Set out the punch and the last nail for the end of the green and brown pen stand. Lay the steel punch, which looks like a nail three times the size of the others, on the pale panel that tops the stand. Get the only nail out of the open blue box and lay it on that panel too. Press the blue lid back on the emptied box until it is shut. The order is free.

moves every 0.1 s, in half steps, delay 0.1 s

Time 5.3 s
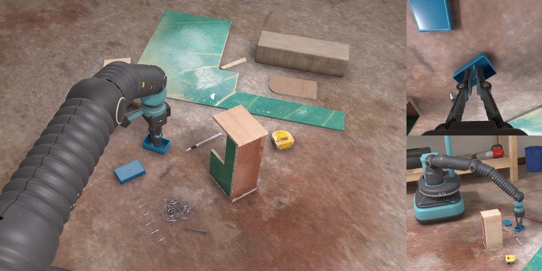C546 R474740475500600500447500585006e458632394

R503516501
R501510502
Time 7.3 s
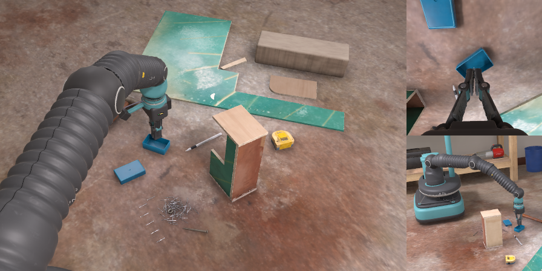C546 R474732476500600500447500585001e458626394

R500500500
hold
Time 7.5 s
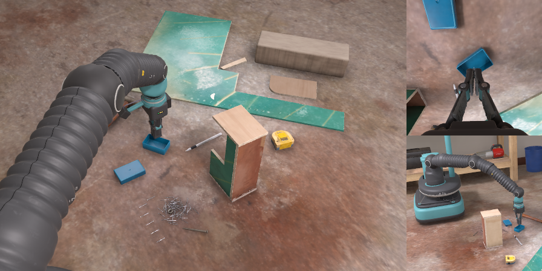C546 R474731475500600500447500585001e458625394

R503496501
R511482495
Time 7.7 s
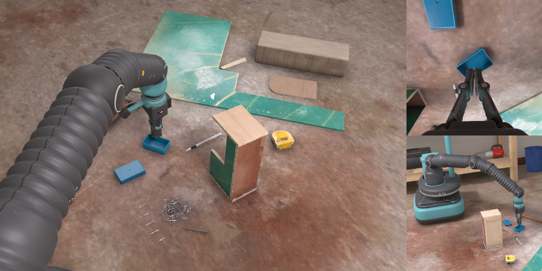C546 R474731476500600500447500585001e458625394

R521460488500496500500
R536432478500492500500
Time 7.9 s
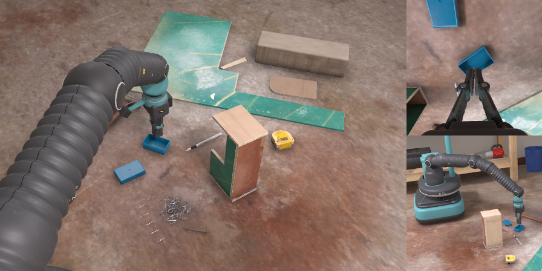C546 R476729475500600500446500584001e459624393

R549412469500490500500
R557396467500488500500
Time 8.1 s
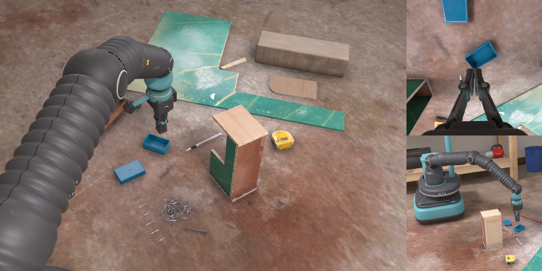C546 R480721472500600500443500582001e461616392

R560392464498484501500
R565392464497482499500
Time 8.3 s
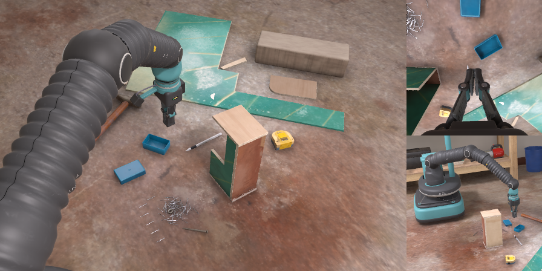C546 R486710469500600501440499580001e464605389

R568394464497482499500
R571398462498482501500
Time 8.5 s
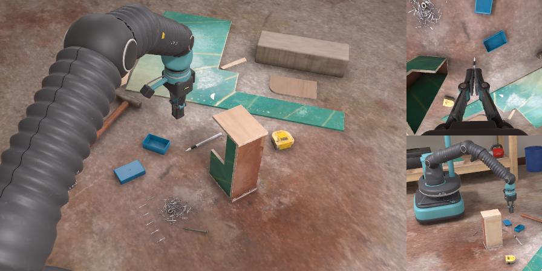C546 R493699465500600500434500575001e467596385

R577402460500482500500
R586414459500484500500
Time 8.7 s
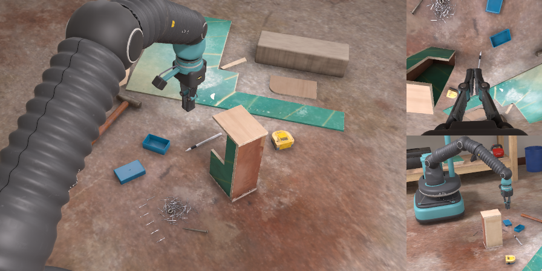C546 R501688461500600500429499571001e470588381

R595432458499484498500
R605464459499486498500
